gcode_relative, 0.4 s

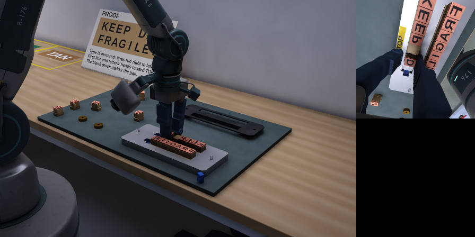R 450 -75 43, 0 0 -100, -100 -4 0, 28. Base. Camera -260 -699 523, 70 58 -41, 64 -77 1

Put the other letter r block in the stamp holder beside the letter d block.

G91 G1 X5.0 Y6.7 Z24.5 A0.0 B0.0 C-3.7 S27.9
